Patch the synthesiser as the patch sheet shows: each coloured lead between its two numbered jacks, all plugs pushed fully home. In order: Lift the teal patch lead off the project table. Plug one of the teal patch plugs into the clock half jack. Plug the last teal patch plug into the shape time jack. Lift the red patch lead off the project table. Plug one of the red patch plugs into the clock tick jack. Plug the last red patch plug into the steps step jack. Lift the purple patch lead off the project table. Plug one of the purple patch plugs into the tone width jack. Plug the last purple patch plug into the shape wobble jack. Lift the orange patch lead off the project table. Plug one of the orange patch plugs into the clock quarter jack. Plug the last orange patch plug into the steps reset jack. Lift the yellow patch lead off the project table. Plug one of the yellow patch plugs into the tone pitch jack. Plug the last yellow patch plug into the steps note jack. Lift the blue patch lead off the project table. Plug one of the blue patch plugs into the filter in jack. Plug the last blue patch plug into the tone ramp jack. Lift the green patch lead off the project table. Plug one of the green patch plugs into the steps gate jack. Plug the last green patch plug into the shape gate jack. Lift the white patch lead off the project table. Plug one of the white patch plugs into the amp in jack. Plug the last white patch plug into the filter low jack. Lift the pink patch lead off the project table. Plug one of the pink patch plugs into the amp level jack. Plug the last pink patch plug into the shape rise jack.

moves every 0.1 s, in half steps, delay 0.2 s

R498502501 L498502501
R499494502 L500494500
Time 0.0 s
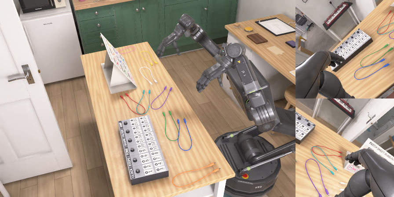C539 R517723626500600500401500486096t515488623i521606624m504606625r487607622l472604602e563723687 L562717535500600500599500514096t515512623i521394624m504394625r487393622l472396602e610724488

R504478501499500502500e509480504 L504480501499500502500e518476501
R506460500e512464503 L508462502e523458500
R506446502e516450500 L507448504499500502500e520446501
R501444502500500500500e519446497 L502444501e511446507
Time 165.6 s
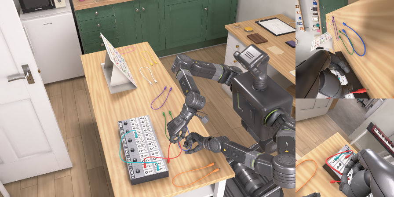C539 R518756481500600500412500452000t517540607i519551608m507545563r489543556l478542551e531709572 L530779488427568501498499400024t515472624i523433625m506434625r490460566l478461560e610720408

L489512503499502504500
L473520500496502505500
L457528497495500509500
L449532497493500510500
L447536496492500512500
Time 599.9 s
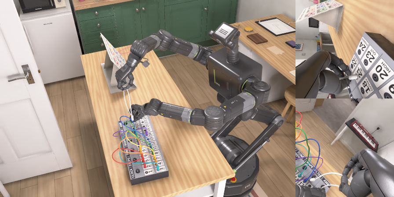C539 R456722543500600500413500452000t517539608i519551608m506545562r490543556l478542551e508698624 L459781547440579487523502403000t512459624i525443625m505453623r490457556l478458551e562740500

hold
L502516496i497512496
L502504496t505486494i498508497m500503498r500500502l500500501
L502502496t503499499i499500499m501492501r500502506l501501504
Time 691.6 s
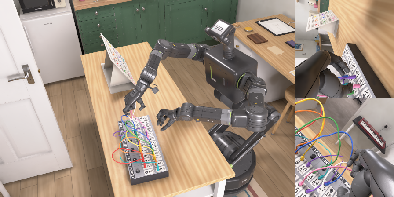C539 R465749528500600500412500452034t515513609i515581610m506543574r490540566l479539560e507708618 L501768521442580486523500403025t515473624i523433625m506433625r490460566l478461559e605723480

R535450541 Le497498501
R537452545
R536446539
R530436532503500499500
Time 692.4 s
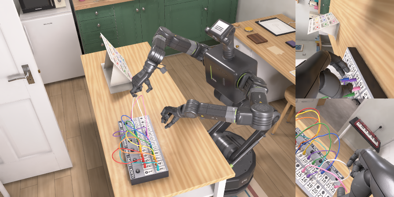C539 R477728541500600500412500452034t515513609i515581610m506543574r490540566l479539560e509695630 L505766522442580486523500403024t515473624i523433625m506434625r490460566l478461559e609721480

hold
hold
hold
hold
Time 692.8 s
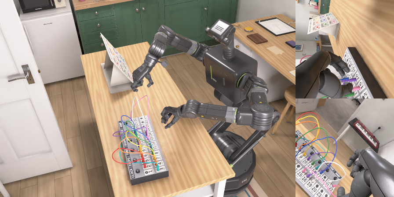C539 R478722541500600501412500452034t515513609i515581610m506543574r490540566l479539560e511693629 L505766522442580486523500403024t515473624i523433625m506434625r490460566l478461559e609721480

hold
hold
hold
hold
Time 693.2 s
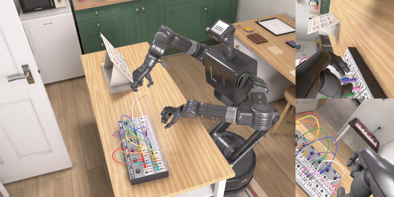C539 R478722541500600501412500452034t515513609i515581610m506543574r490540566l479539560e511693629 L505766522442580486523500403024t515473624i523433625m506434625r490460566l478461559e609721480

hold
hold
hold
R506500526495496504500e495490536 L507494504499496502500
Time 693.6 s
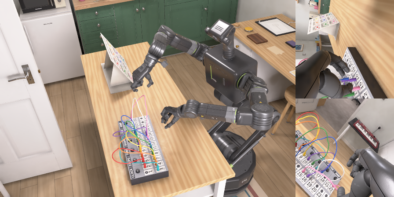C539 R478722541500600501412500452034t515513609i515581610m506543574r490540566l479539560e511693629 L505766522442580486523500403024t515473624i523433625m506434625r490460566l478461559e609721480

R512500550493490510500e488486573 L516488504499494502500
R519500578488486514500 L526480507498490504500
R524504590486482517500 L532476508498488504500
R527502594485482519500 L533474506498488504500
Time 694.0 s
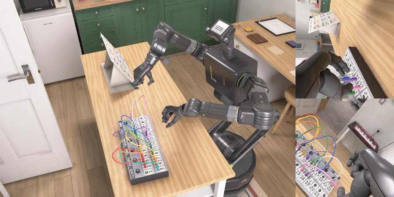C539 R479722547495600497415494448034t515513609i515581610m506543574r490540566l479539560e509691637 L507764522442580484526500403024t515473624i523433625m506434625r490460566l478461559e611720480

R527504594485482519500 L532474504500486504500
R527504594486480518500e504526624 L532476504500486504500
R524506590489482517500 L530476503499488502500
R521504575491486513500 L525480504499490502500
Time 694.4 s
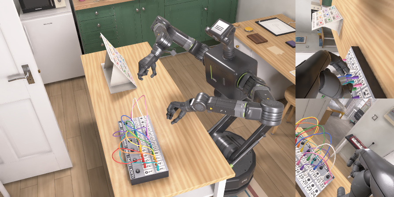C539 R483722566483597484424477439034t515513609i515581610m506543574r490540566l479539560e506694664 L514759522441578478535500407024t515473624i523433625m506434625r490460566l478461559e619716480

R515504553493490510500 L519486503499492502500
R506502526497494505500 L511494501
hold
hold
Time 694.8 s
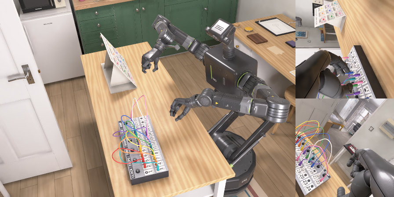C539 R486722579476594476433465435034t515513609i515581610m506543574r490540566l479539560e507700684 L518755523441576473542500409024t515473624i523433625m506434625r490460566l478461559e624713480

hold
hold
hold
hold
L502500501
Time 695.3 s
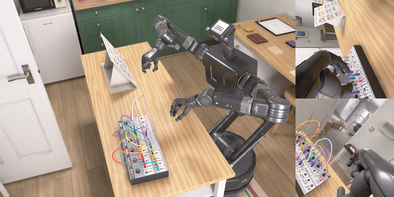C539 R486722579476594476433466434034t515513609i515581610m506543574r490540566l479539560e507701685 L518755523442577473542500409024t515473624i523433625m506434625r490460566l478461559e625713480

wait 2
L511502483
L521502466e533516493
L531502446e548524492
L536500437
L538502429
